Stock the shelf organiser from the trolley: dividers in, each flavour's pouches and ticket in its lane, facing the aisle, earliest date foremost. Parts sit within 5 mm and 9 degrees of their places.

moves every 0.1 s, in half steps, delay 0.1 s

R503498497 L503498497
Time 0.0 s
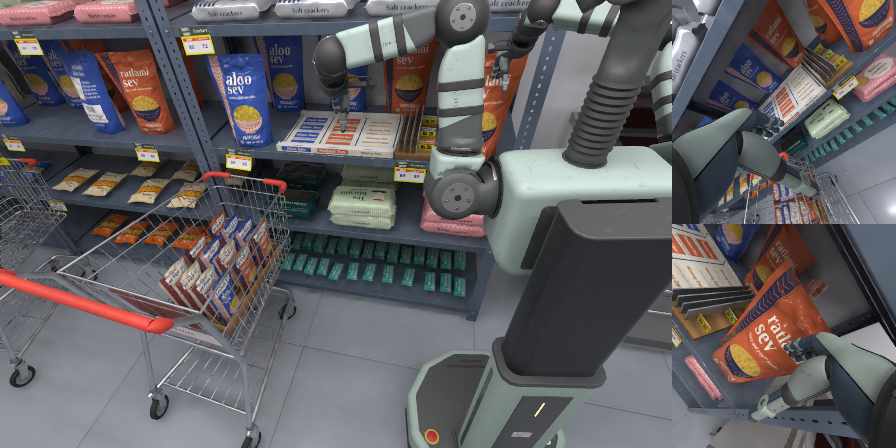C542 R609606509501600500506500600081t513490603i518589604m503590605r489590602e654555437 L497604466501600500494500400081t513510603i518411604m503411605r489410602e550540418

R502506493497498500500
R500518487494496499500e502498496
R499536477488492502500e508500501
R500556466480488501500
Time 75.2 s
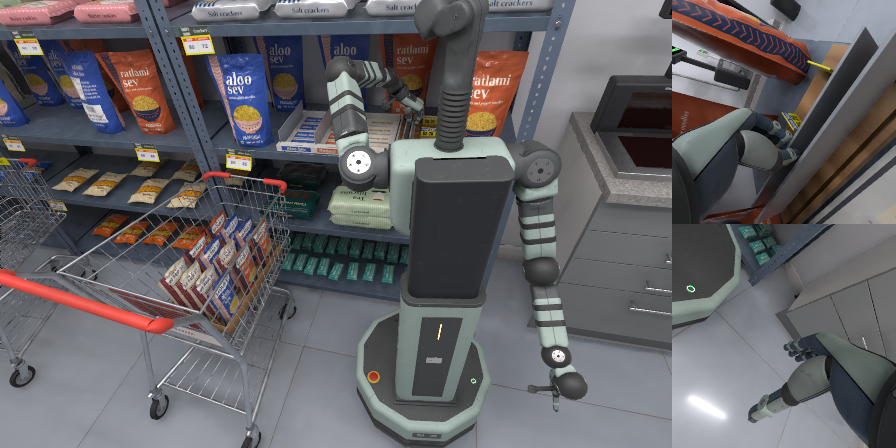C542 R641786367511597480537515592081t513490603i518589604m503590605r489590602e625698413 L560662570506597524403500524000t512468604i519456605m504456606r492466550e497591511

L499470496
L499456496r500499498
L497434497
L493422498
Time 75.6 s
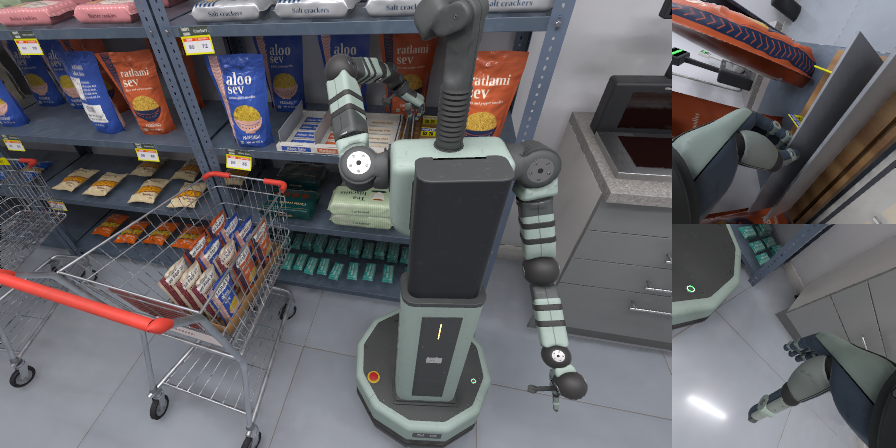C542 R641786367511597480537515592081t513490603i518589604m503590605r489590602e624698413 L560654570506597525403500524000t512468604i519455605m504457605r492466548e497587509

L476426502499500498500
L455442506497500497500r500499499
L429464515499500496500
L410484520498500494500
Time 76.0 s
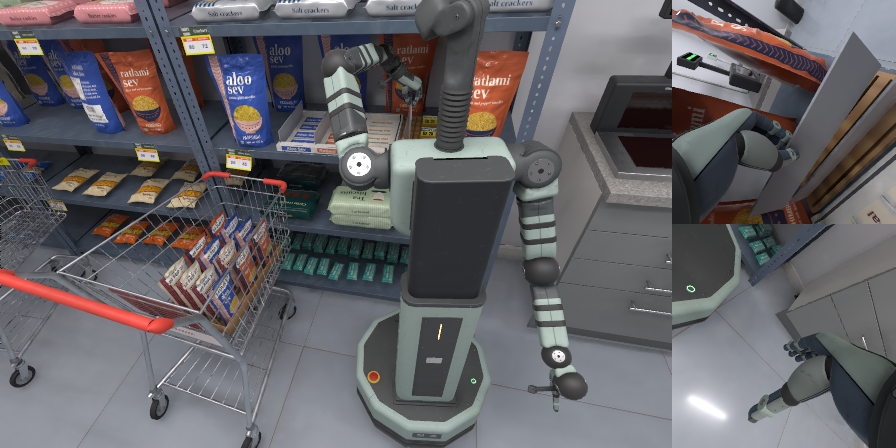C542 R641786367511597480537515592081t513490603i518589604m503590605r489590602e624698413 L554641571508597524403502524000t512468604i519455605m504457605r492465547e492584506

L401496522498500494500
L400500523497500497500
L402498529497500497500
L406500534
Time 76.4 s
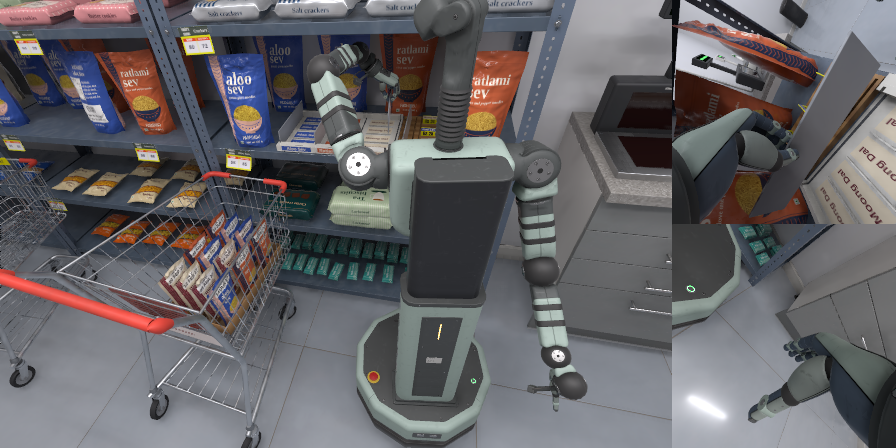C542 R641786367511597480537515592081t513490603i518589604m503590605r489590602e625698413 L533640576511597522403506524000t512468604i519455605m504457605r492464547e482589506

L408502537
L416506536
L435516528
L458530519503500500500
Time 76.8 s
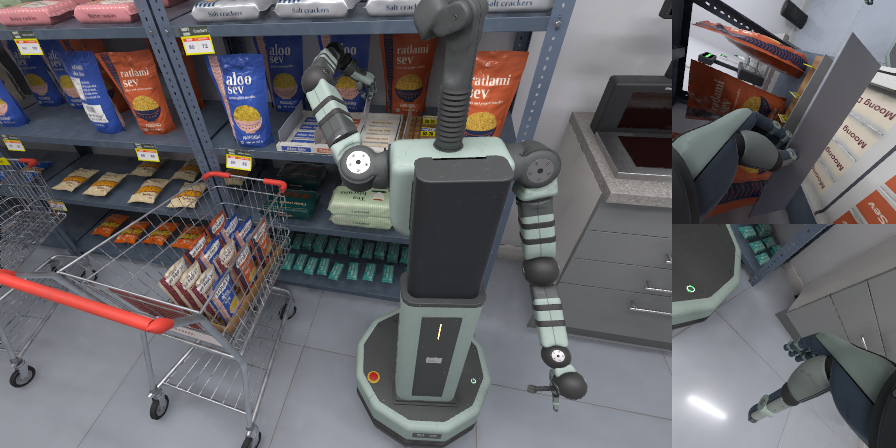C542 R641786367511597480537515592081t513490603i518589604m503590605r489590602e625698413 L513641584512597521403506524000t512468604i519455605m504457605r492464547e479598510

L479542509
L495548504503500500500
L500540500t499490496i499505498r500499500
L502526499
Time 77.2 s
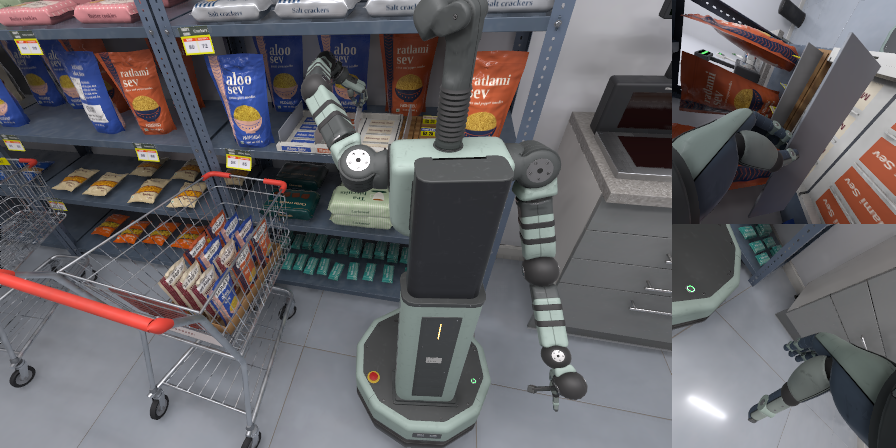C542 R641786367511597480537515592081t513490603i518589604m503590605r489590602e624698413 L509651586512597523403506524000t512468604i519455605m504457605r492464546e478602512

L502510499
hold
hold
hold
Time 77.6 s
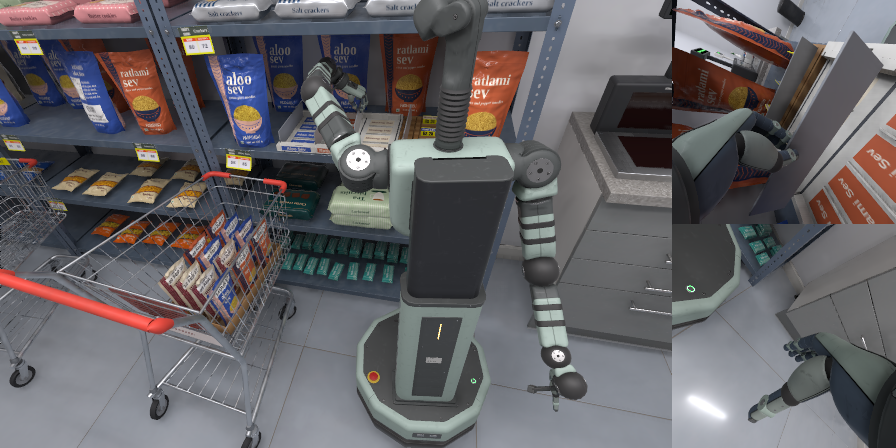C542 R641786367511597480537515592081t513490603i518589604m503590605r489590602e624698413 L509653586512597523403506524000t512468604i519456605m504457605r492463546e478603512

hold
hold
L503498497
hold
hold
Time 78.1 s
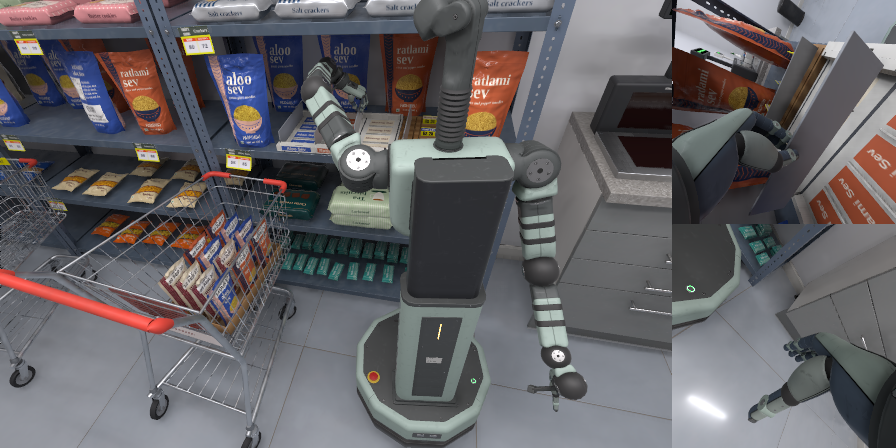C542 R641786367511597480537515592081t513490603i518589604m503590605r489590602e624698413 L510653586512597523403506524000t512468604i519456605m504457605r492463546e478603512

hold
L500498497502502499500
hold
L499502496500504500500
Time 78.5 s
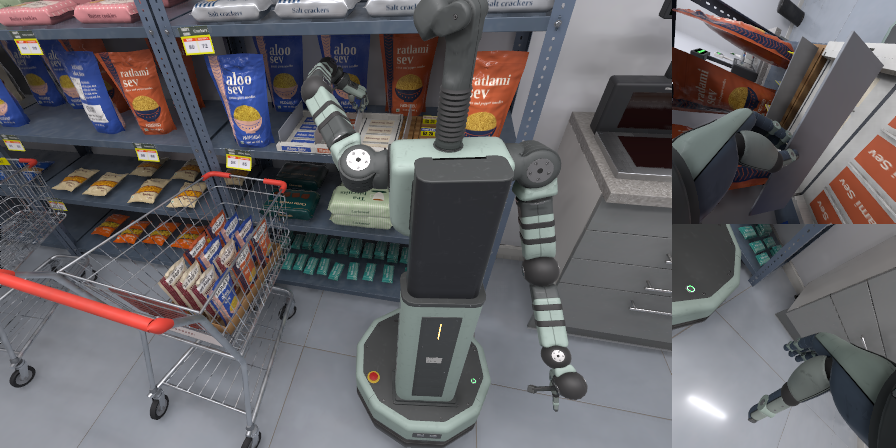C542 R641786367511597480537515592081t513490603i518589604m503590605r489590602e624698413 L510653586512596524403506525000t512468604i519456605m504457605r492463546e478603512

L501502494500506500500
L502504496500506500500
L502504496500506500500
L501504494500506500500
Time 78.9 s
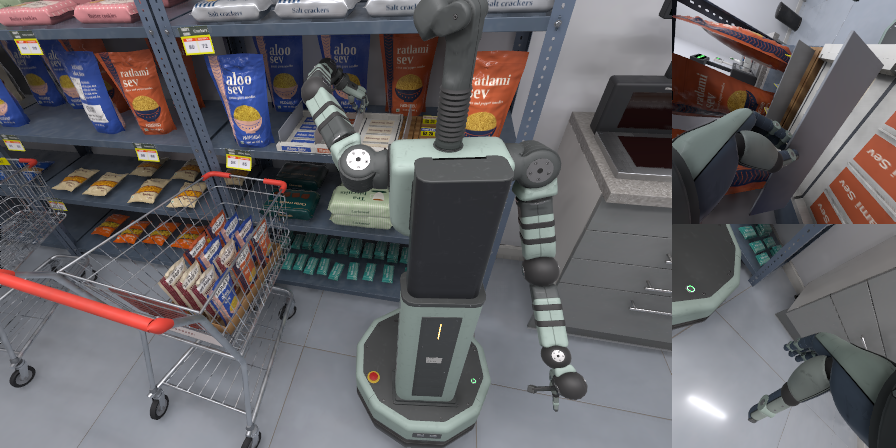C542 R641786367511597480537515592081t513490603i518589604m503590605r489590602e624698413 L510654586513596523404506529000t512468604i519456605m504457605r492463546e478604513

L499502496501504502500
L499500496501504502500
hold
L500500497
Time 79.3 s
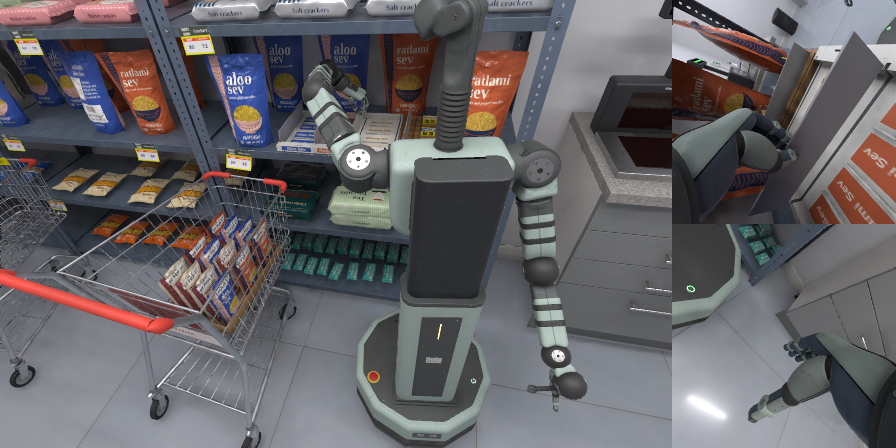C542 R641786367511597480537515592081t513490603i518589604m503590605r489590602e624698413 L510655585513596523405505532000t512468604i519456605m504457605r492463546e479605513

hold
L500498497
hold
L500498497
L500502497
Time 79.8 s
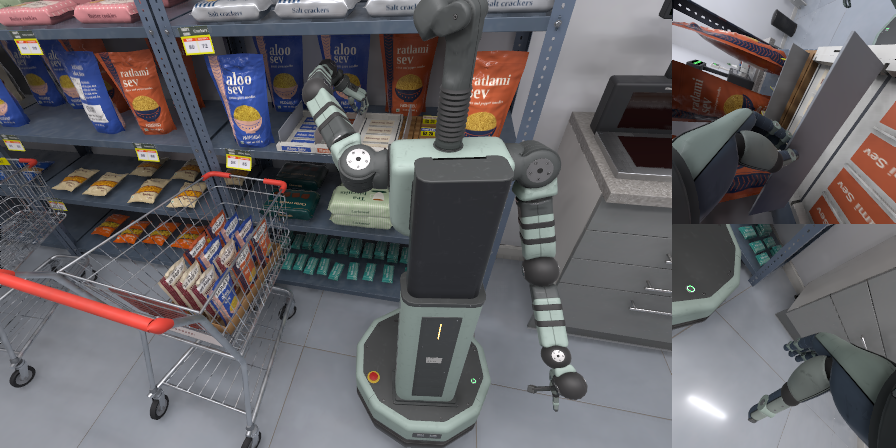C542 R641786367511597480537515592081t513490603i518589604m503590605r489590602e624698413 L510655585513596523405505532000t512468604i519456605m504457605r492463546e479605513

L499504496
L499504496
L499504496502500499500
L500506497
